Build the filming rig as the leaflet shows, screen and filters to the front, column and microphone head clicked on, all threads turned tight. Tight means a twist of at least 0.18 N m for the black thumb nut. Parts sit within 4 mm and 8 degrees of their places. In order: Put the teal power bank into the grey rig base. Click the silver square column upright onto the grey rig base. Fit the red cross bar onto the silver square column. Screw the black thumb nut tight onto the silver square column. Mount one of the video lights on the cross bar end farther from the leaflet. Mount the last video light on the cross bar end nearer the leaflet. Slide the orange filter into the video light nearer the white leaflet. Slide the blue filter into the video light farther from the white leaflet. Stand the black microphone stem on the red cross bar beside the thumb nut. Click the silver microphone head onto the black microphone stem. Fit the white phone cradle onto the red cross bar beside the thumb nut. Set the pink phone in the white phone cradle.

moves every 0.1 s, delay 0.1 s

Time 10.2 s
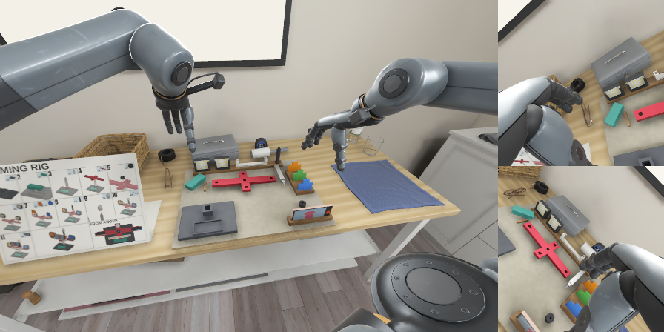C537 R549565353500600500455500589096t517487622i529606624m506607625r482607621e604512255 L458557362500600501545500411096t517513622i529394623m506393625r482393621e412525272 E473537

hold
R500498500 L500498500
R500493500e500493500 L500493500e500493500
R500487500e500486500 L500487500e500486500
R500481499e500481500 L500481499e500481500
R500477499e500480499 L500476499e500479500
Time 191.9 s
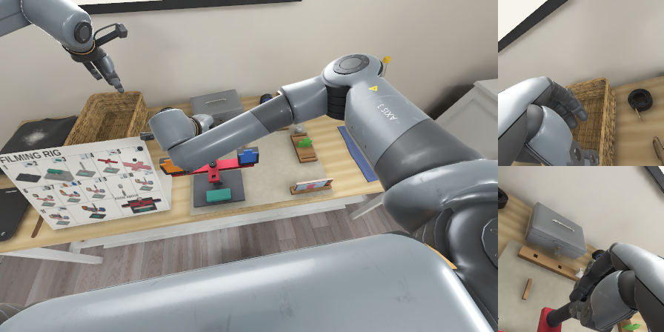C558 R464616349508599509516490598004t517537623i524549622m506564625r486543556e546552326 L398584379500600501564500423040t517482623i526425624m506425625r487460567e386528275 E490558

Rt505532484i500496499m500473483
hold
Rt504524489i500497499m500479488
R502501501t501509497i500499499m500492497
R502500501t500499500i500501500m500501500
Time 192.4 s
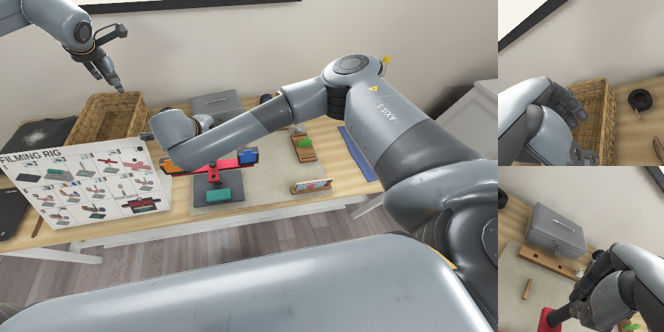C558 R464616349508599509516490598003t517537622i524549623m506564625r486543556e546552326 L398584379500600501564500423040t517482623i526425624m506425625r487460567e386528275 E490558

Rt500499500i500502500m500501500
R500500500t500498500i500503500m500501500
Rt500498500i500504501m500501500
Rt500494500i501510501m500504499r500499502
Rt500488501i502520502m500511499r500498506
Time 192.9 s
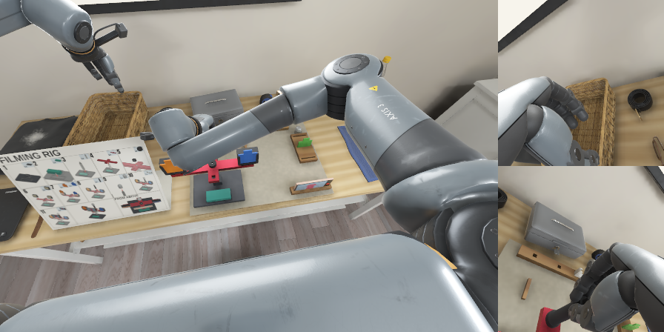C558 R464616349509599509517490598008t516534623i524551622m506567625r486543556e545552325 L398584379500600501564500423040t517482623i526425624m506425625r487460567e386528275 E490558

R501498500t501484501i502523502m500514500r500497506
R501491500t501481501i502523502m500516500r500498507
R500484500i501515501r500499505
R500482500t500491500m500504500r500500504e501489501
R500482500m500499500
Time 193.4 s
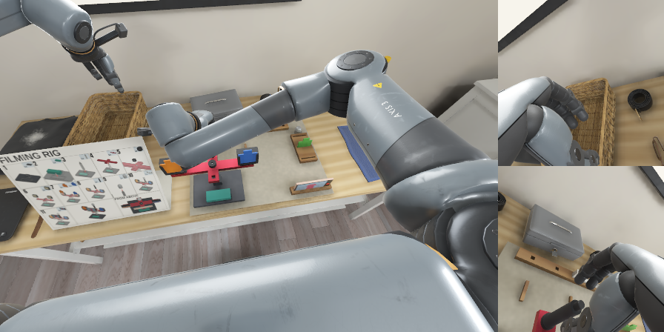C558 R465611349508599509517490598055t517512624i527581625m506586625r487540565e546550326 L398584379500600501564500423040t517482623i526425624m506425625r487460567e386528275 E490558

R500481499i500502500
R502481501
R513491508500504500500
R524502514499507501500
R533513520499509501500e524503500
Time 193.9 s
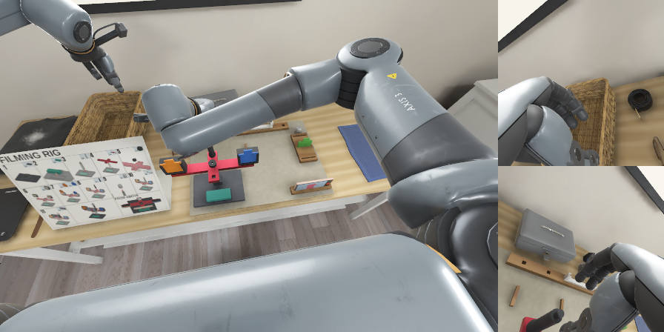C558 R469604351509599509520490597058t517510624i527584625m506584625r487540566e549546326 L398584379500600501564500423040t517482623i526425624m506425625r487460567e386528275 E490558

R538519524499511501500e525505499
R540521525499512501500e525507498
R540521525499512501500
R539521524499512501500
R539522524500512502500
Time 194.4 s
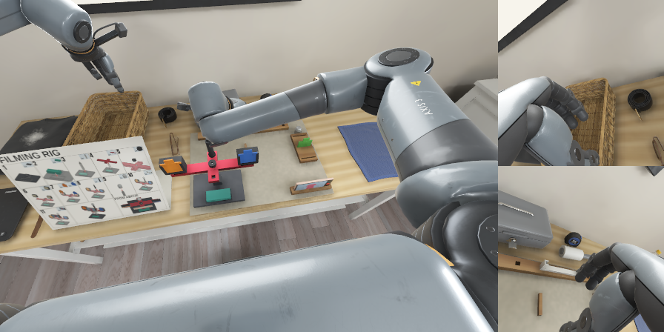C558 R487613363508600505539492592058t517510624i527584625m506584625r487540566e563549325 L398584379500600501564500423040t517482623i526425624m506425625r487460567e386528274 E490558

R540521525500511502500e521505495
R540521525500511501500
R540521525500512501500
R540521524500512501500
R540521524500512501500
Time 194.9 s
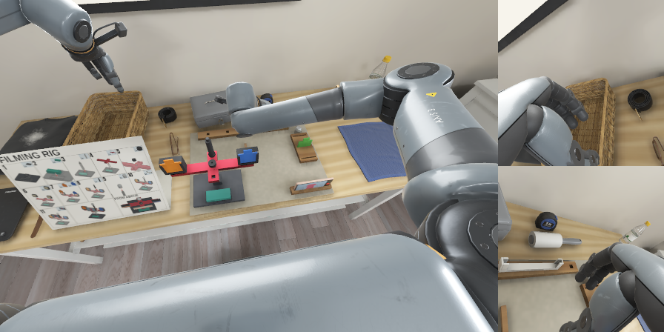C558 R512626378505600502560495580058t517510624i527584625m506584625r487540566e574554322 L398584379500600501564500423040t517482623i526425624m506425625r487460567e386528275 E490558

R540521524500512501500e510506495
R539521524500511502500e506506497
R539521525500511502500e506507496
R540521525500512502500e503509497
R539520525501512501500e499510498
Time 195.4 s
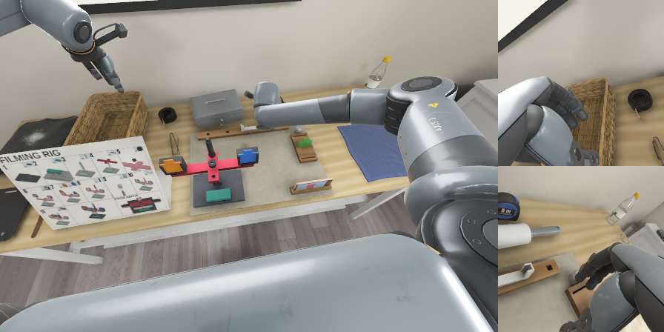C558 R534638392503600501577498564058t517510624i527584625m506584625r487540566e578558320 L398584379500600501564500423040t517482623i526425624m506425625r487460567e386528275 E490558

R540520524501511501500e496510500
R539520524500511501500
R538520523500511501500
R534520520501510501500
R524518515501507501500
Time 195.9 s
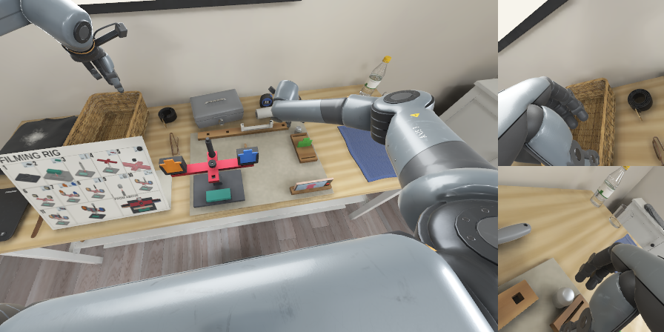C558 R556649405500600500589500546058t517510624i527584625m506584625r487540566e575565319 L398584379500600501564501423040t517482623i526425624m506425625r487460567e386528275 E490558

R513517509501504501500
R505510504501502500500
hold
hold
hold
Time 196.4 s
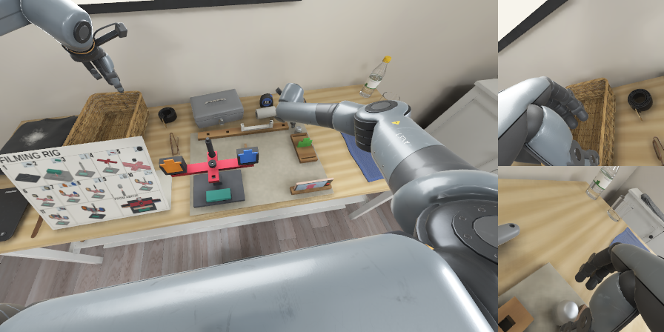C558 R561655409499600501591500541058t517510624i527584625m506584625r487540566e569571319 L398584379500600501564500423040t517482623i526425624m506425625r487460567e386528275 E490558

R500508499t500503500i500499500m500497500
R499516499t500505500i500497500m500495500
R498518499m500495500
R499515499t500504500i500496500m500495500
R499513499t500504500i500495500m500494500
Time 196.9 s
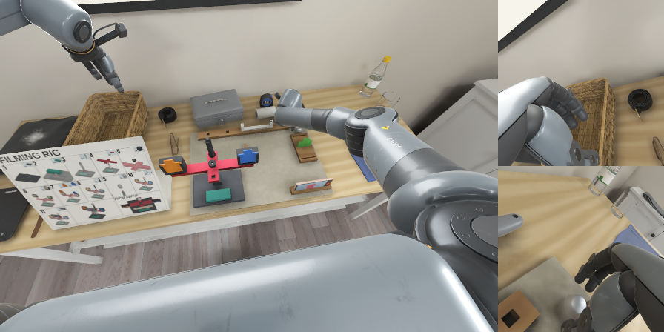C558 R561661408500600501591500541050t517514624i527581625m506579625r487540566e566574319 L398584379500600501564500423040t517482623i526425624m506425625r487460567e386528274 E490558

R500511499t500504500i500495500m500494500
R500509500t500504500i499494500m500494500
R500506500t500504500i499493500m500494500
R500503500t500504500i499493500m500494500
Rt500504500i499493500m500494500
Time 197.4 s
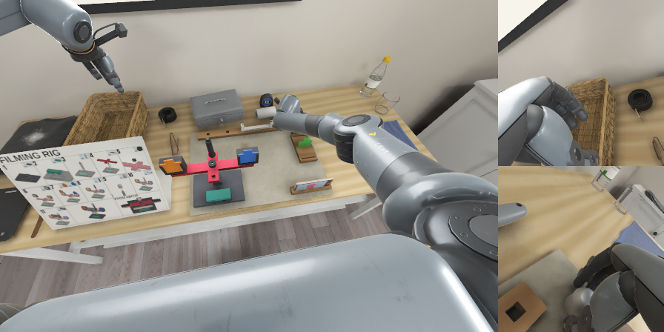C558 R561666408500600501591500541036t517519624i526572625m506570625r487540566e561578318 L398584379500600501564500423040t517482623i526425624m506425625r487460567e386528275 E490558

Rt500505500i499493500m500494500
Rt500505500i499493500m500494500
Rt500505500i499492500m500494500
R500499500t500500499i499492499m500499499
R500497500t500503499i500497499m500497499
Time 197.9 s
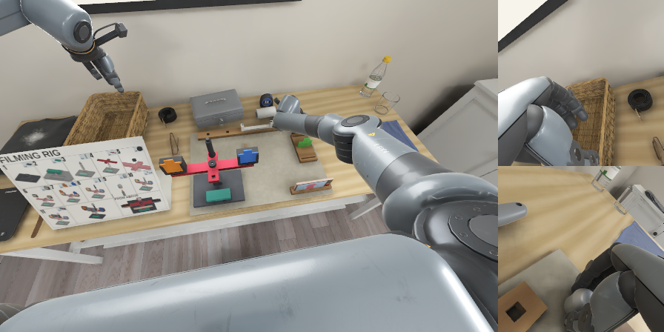C558 R561666408500600501591500541024t517523624i525563626m506564626r487540566e560579318 L398584379500600501564500423040t517482623i526425624m506425625r487460567e386528275 E490558

R500494500t501520495i499491497m500490496r500500499
R500490500t503535488i499486494m500485493r500500497
R500488500t504535487i499484493m500484492
R500491500i499483493m500483492r500500497
Rt504532488r500500497
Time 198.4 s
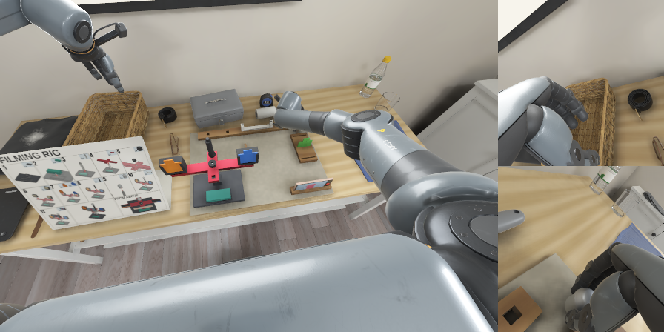C558 R560662408500600501591500541019t517526623i525561625m506563625r487540564e564576318 L398584379500600501564500423040t517482623i526425624m506425625r487460567e386528275 E490558

hold
Rt503532488r500500497
R500498500
R500488500r500501497e509489503
R498477498e517481504
